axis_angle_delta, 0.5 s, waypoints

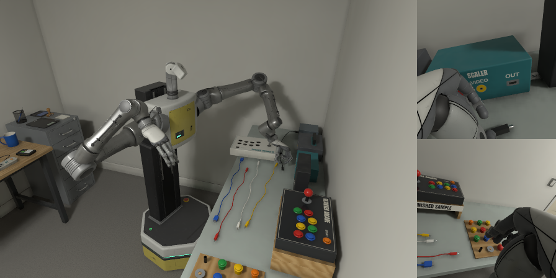R 381 -381 333, 18 18 -97, 94 -33 12, 104, tips 9 -10 133, 25 112 135, 7 113 135, -11 113 131. L 636 302 34, 19 -35 -92, -87 -49 0, 8, tips 17 -33 122, 18 -69 123, 6 -47 80, -11 -43 72. Base. Camera 1080 -1024 904, -53 71 -47, 80 60 -1

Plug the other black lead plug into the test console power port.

right position: 0.0 0.0 0.0; rotation: 0.74 0.07 0.67 0.9; thumb: 0.0 0.0 0.0
left position: -0.8 1.4 1.2; rotation: -0.25 0.41 -0.88 0.2; gripper: 0.9; thumb: 0.0 0.1 0.0; index: 0.0 0.0 0.0; middle: 0.1 0.0 0.0; ring: 0.0 0.0 0.0
base: 0.0 0.0 0.0
